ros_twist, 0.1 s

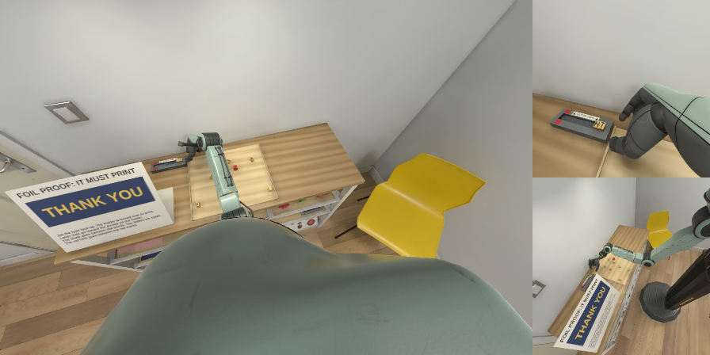R 770 141 74, 5 56 -83, 99 -10 -1, 23, tips 20 27 148, 20 85 150, 8 53 83, -13 49 76. Base. Camera 94 -24 791, 49 -18 -85, -35 -94 0

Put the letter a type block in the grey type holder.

twist: {linear: {x: -0.075, y: -0.211, z: 0.014}, angular: {x: 0.04, y: -0.02, z: 0.22}}
gripper: {position: 0.027}
thumb: {thumb_x: 0.000, thumb_y: 0.000, thumb_z: 0.000}
index: {index_x: 0.000, index_y: 0.000, index_z: 0.000}
middle: {middle_x: 0.000, middle_y: -0.001, middle_z: 0.016}
ring: {ring_x: 0.000, ring_y: 0.000, ring_z: 0.000}
cmd_vel: {linear: {x: 0.000, y: 0.000}, angular: {z: 0.00}}
